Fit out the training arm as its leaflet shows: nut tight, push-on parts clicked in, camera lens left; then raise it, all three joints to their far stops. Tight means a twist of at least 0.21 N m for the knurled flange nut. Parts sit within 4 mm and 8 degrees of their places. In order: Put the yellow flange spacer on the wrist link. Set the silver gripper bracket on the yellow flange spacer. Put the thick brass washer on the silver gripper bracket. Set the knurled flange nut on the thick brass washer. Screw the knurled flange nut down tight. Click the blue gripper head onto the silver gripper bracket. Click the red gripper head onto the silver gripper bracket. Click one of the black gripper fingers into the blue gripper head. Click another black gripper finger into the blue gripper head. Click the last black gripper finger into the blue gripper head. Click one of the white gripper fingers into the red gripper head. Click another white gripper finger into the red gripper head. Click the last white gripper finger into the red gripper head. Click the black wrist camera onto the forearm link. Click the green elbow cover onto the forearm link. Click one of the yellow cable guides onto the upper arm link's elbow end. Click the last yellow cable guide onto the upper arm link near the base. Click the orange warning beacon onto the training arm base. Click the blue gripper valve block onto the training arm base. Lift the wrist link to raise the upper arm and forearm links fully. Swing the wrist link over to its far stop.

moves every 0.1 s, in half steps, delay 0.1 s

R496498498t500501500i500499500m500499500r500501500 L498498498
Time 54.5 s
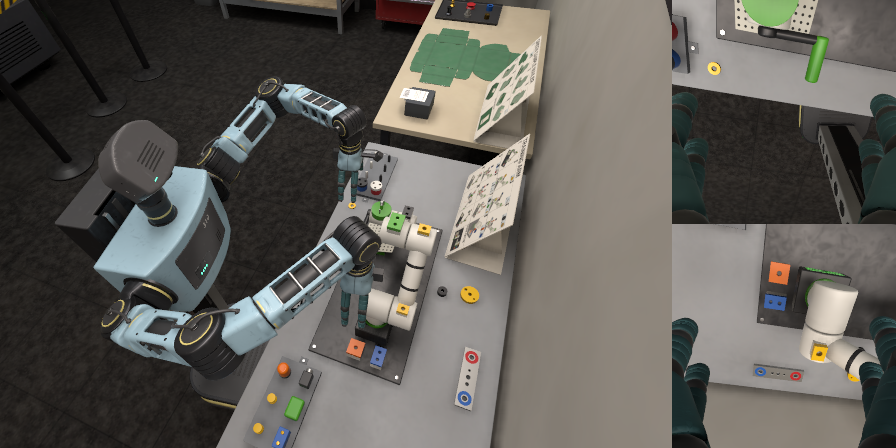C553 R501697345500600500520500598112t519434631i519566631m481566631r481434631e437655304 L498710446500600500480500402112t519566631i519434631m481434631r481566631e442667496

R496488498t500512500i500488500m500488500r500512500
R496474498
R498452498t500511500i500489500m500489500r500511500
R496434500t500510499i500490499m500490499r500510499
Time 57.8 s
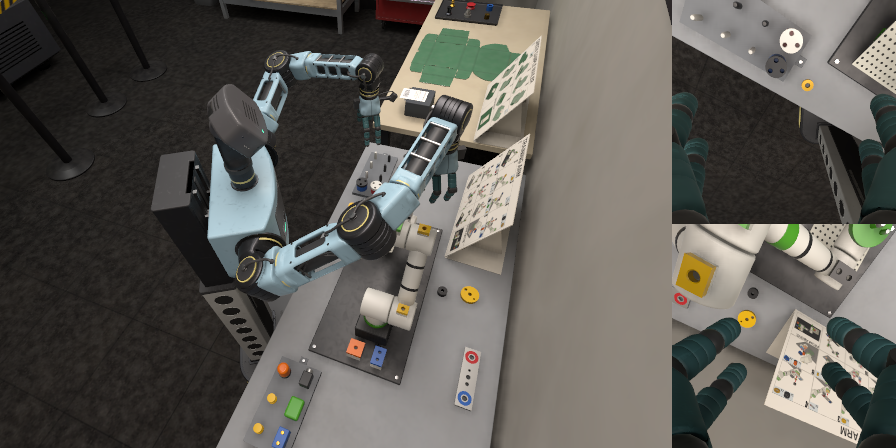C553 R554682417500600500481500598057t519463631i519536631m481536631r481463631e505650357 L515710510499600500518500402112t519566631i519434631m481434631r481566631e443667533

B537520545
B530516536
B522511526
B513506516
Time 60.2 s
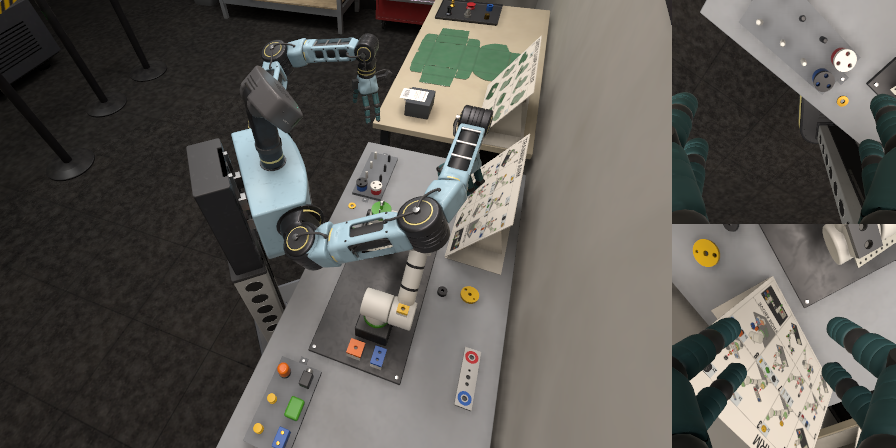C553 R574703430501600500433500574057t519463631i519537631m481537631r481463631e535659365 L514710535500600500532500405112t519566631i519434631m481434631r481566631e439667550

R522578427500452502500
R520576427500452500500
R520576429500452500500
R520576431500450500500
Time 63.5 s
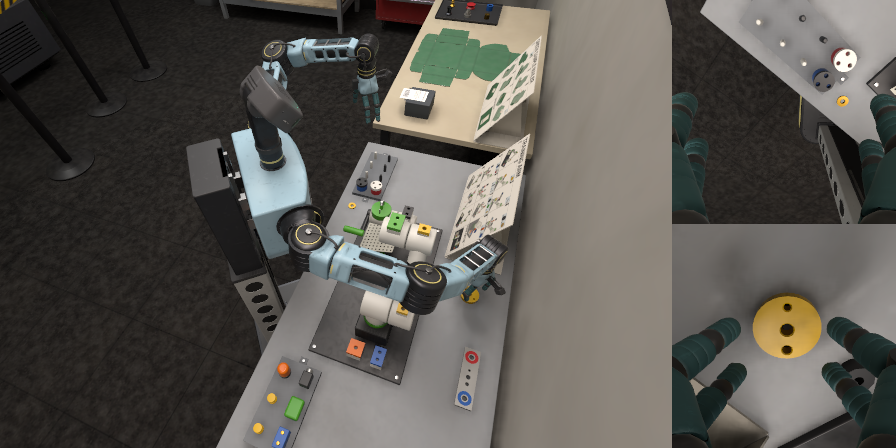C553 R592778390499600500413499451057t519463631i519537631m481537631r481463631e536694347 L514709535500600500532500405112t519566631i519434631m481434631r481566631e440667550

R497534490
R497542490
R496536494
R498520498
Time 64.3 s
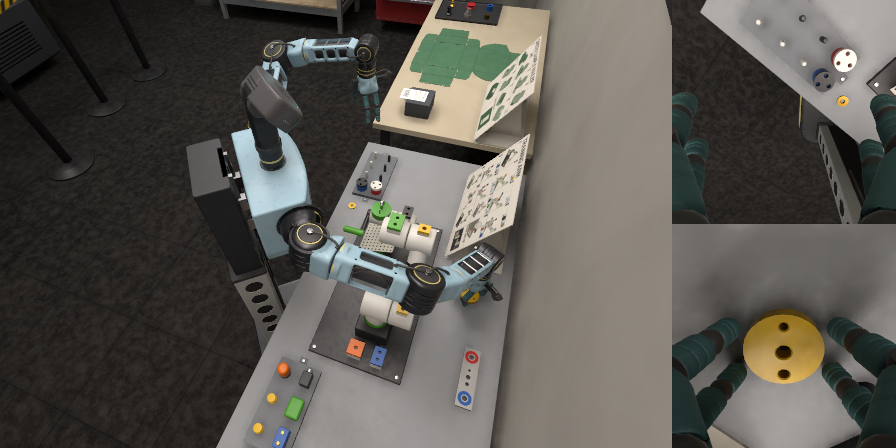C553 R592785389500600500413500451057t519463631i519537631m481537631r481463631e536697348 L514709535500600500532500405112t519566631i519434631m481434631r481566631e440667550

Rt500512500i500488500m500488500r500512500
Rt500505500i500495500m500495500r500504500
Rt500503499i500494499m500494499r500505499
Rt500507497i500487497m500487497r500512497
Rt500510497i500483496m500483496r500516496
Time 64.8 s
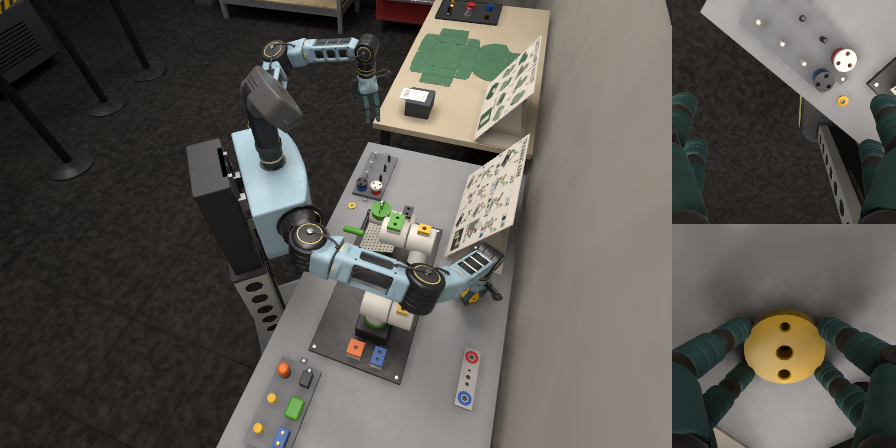C553 R592785389500600500413500451044t519471632i519530631m481531631r481470631e536697348 L514709535500600500532500405112t519566631i519434631m481434631r481566631e440667550

hold
Rm500484496
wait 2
R498484500
R498464500500502498500
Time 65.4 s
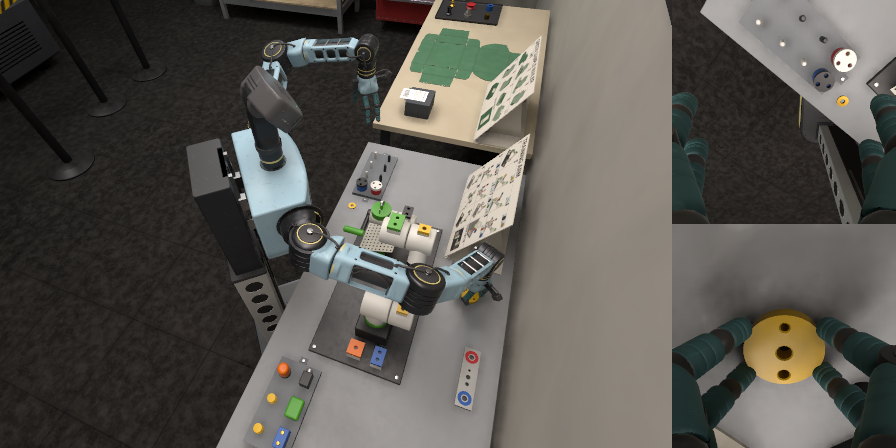C553 R592785389500600500413500451042t519472631i519529631m481529631r481471631e536697348 L514709535500600500532500405112t519566631i519434631m481434631r481566631e440667550

R494432502502506498500e497462480
R490406505500512500500
R481382513500518500500
R471372524500522502500
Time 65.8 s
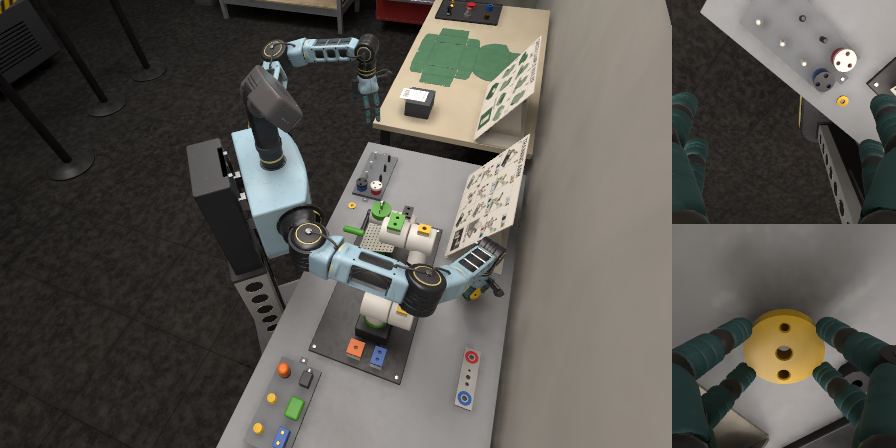C553 R592776389501600500411501454042t519472631i519529631m481529631r481471631e535692345 L514709534499600500532500405112t519566631i519434631m481434631r481566631e439667550

R462368536500526502500
R455370546500528502500
R447376557500530502500
R440384567500530502500
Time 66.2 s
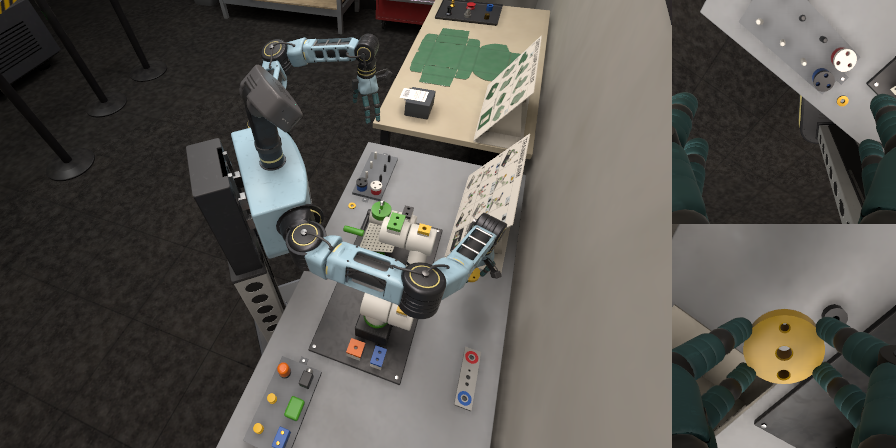C553 R587758393501600500407501465041t519472631i519529631m481529631r481471631e533683341 L514709534499600500532500405112t519566631i519434631m481434631r481566631e439667550

R434396576500532502500
R431406586500532502500e510454537
R427418594500532502500
R422428600500532502500
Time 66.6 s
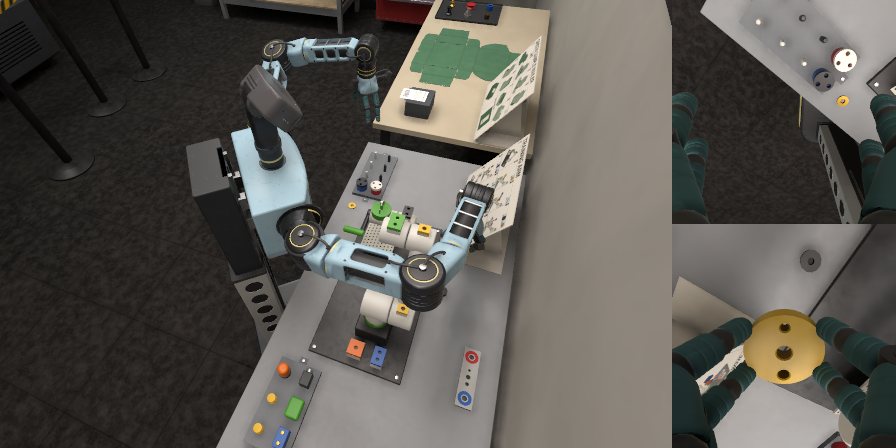C553 R577737407502600500401502484041t519472631i519529631m481529631r481471631e533676342 L514709535499600500532500405112t519566631i519434631m481434631r481566631e440667550

R416440605500532502500
R414450607500534502500
R410460609502532502500
R406470607502532502500
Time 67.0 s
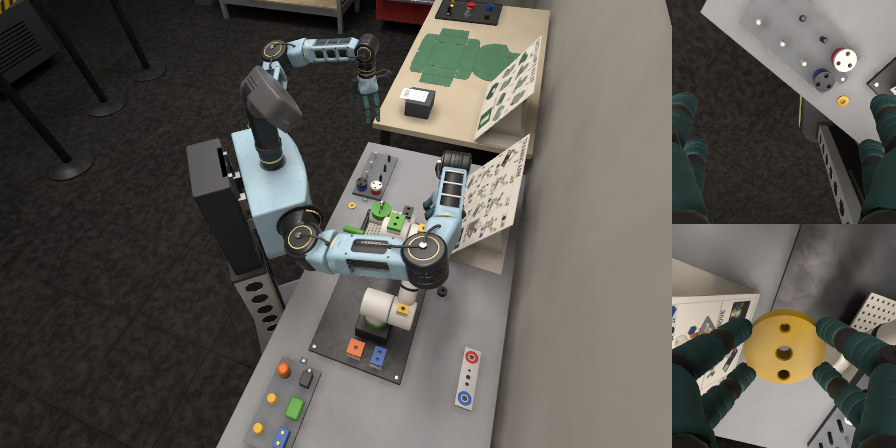C553 R564726424502600500400502503041t519472631i519529631m481529631r481471631e536669352 L514709535500600500532500405112t519566631i519434631m481434631r481566631e440667550

R398476602502530502500
R391480594500530502500e501472582
R381480581500528502500e496470574
R376478565502526502500e490466564
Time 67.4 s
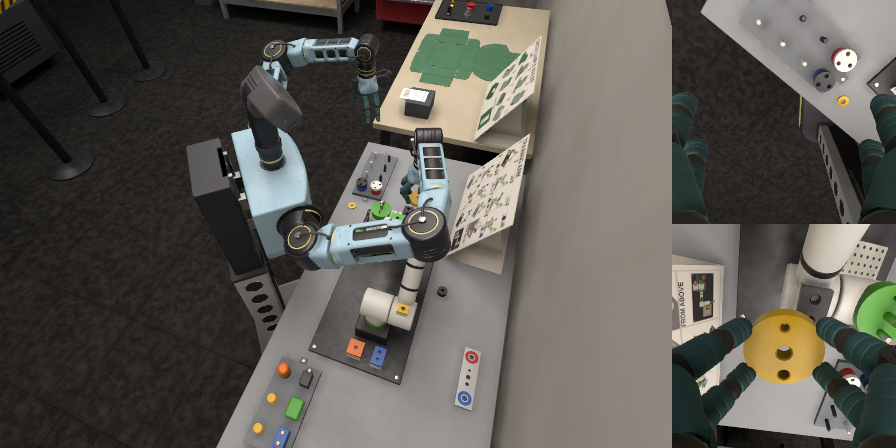C553 R550722440501600500402501519041t519472631i519529631m481529631r481471631e537665366 L514710535499600500532500405112t519566631i519434631m481434631r481566631e440667550

R381476541502522500500
R399476518502516500500
R434484504
R466492498
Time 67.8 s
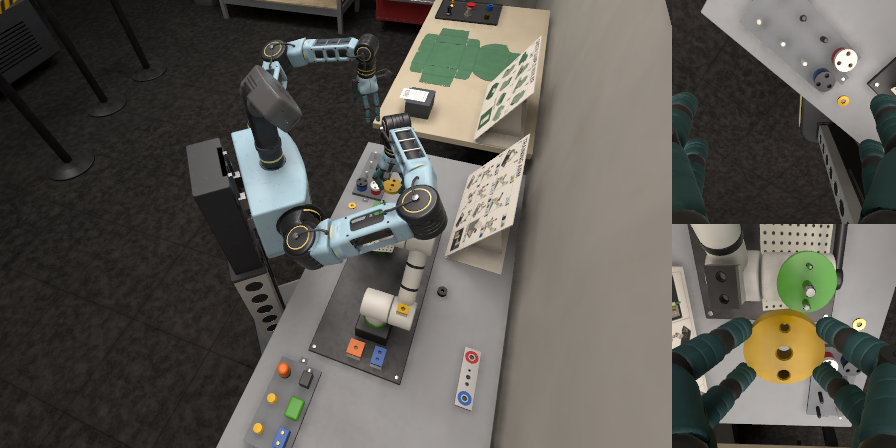C553 R529718450502600500406502534041t519472631i519529631m481529631r481471631e535659374 L513710535500600500532500405112t519566631i519434631m481434631r481566631e440667550

hold
R496498498
R498498498500500502500
hold
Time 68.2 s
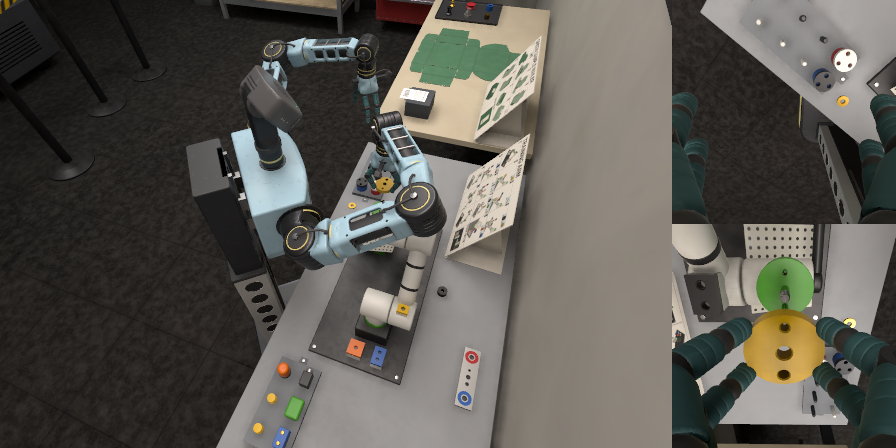C553 R525717450501600500406501535041t519472631i519529631m481529631r481471631e535658375 L514710535499600500532500405112t519566631i519434631m481434631r481566631e440667550

hold
R493512484
R488528469
R486544465500498500500
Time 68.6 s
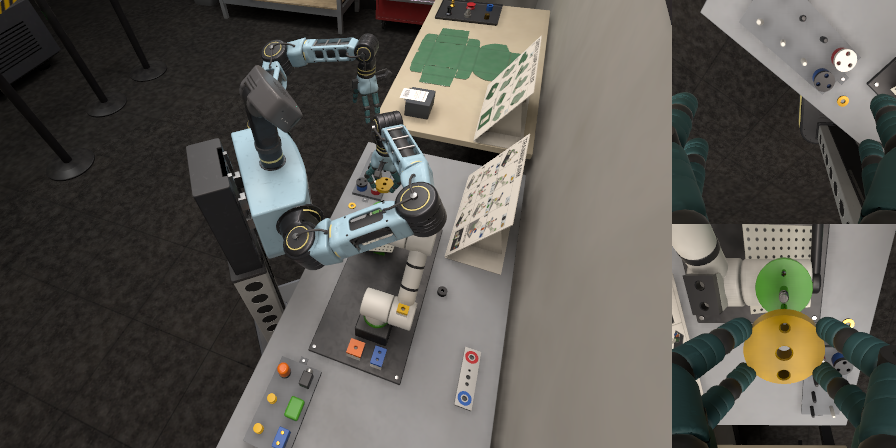C553 R524717450500600500406500535041t519472631i519529631m481529631r481471631e535658374 L513710535500600500532500405112t519566631i519434631m481434631r481566631e440667550

R488552469
R493548482500498502500
R495538490
R498522496
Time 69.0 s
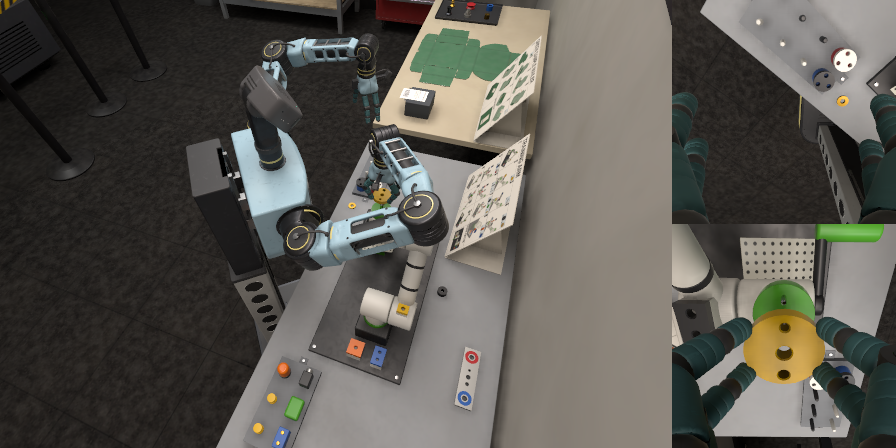C553 R522725445500600500406500534041t519472631i519529631m481529631r481471631e536661371 L514709535500600500532500405112t519566631i519434631m481434631r481566631e440667550

hold
hold
hold
hold
hold
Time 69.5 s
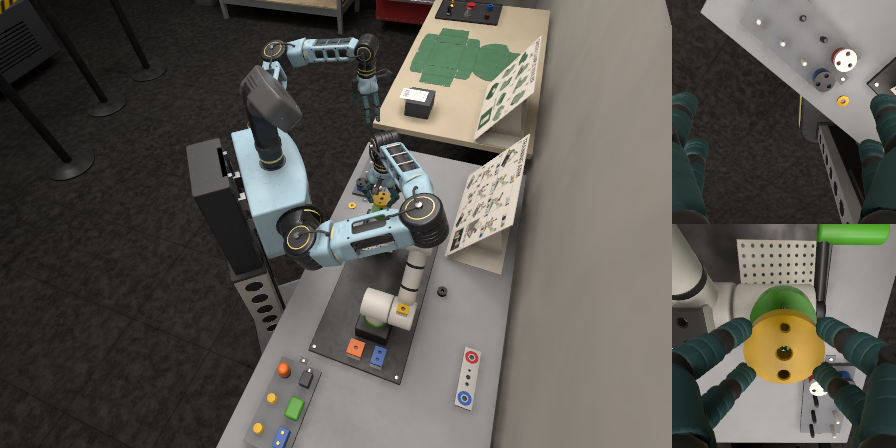C553 R522728445500600500406500534041t519472631i519529631m481529631r481471631e537663371 L514710535500600500532500405112t519566631i519434631m481434631r481566631e440667550

hold
R498500496
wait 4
R500500498500498498500
hold
R500504498
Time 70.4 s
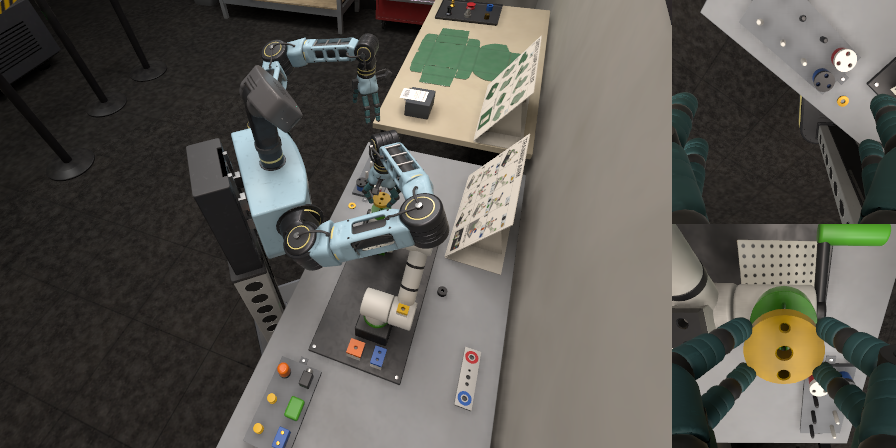C553 R522728445500600500406500534041t519472631i519529631m481529631r481471631e537663371 L514710535500600500532500405112t519566631i519434631m481434631r481566631e440667550

R500508498
R500512498
R500514498
R498514496
